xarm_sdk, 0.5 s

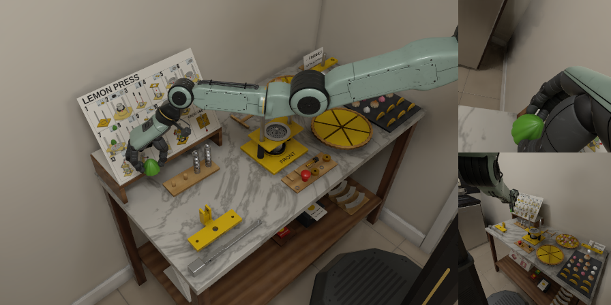R 655 579 181, 0 0 -100, 46 89 0, 39, tips 20 26 149, 30 84 150, 8 85 150, -13 51 67. Base. Camera -173 969 1116, 54 -46 -71, -66 -75 -1
arm.set_servo_cartesian([655.5, 579.0, 180.8, -179.9, -0.1, 152.9])
arm.set_gripper_position(291)
arm.move_thumb(19.8, 26.1, 148.6)
arm.move_index(30.5, 84.3, 150.1)
arm.move_middle(8.1, 84.9, 150.2)
arm.move_ring(-13.3, 50.9, 67.2)
base.move(0.0, 0.0, 0.0)

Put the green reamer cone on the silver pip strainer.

arm.set_servo_cartesian([655.6, 579.3, 199.8, -179.9, -0.1, 152.9])
arm.set_gripper_position(184)
arm.move_thumb(20.6, 38.4, 146.5)
arm.move_index(29.8, 78.8, 148.8)
arm.move_middle(8.0, 78.6, 148.5)
arm.move_ring(-13.3, 50.9, 67.1)
